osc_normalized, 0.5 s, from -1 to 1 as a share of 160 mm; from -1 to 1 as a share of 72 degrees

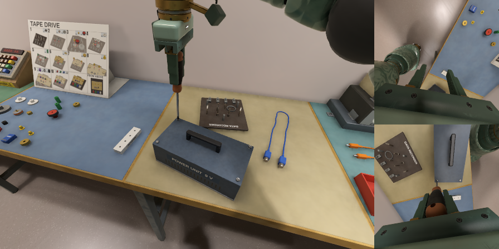R 575 25 1072, 1 1 -100, -96 29 -1, 32. L 439 361 1123, -1 -1 -100, 100 0 -1, 50. Base. Head 0 43. Camera 204 0 1253, 73 0 -68, 0 -100 0

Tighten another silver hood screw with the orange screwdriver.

[-0.006, 0.002, 0.060, 0.006, 0.004, -0.210, 1.00, 0.000, 0.000, 0.000, 0.000, 0.000, 0.000, 0.09, 0.000, 0.000, 0.000, 0.000, 0.000]
